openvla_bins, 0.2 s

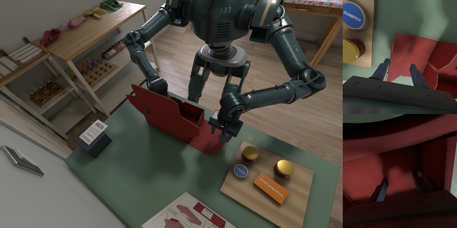R -25 13 859, 13 60 79, -83 -37 41, 66. L 204 88 705, 7 56 82, -83 -43 36, 56. Base. Camera 704, -14 -59 -80

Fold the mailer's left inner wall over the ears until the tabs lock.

128 128 128 128 128 128 153 118 120 126 128 128 128 130 128 128 128
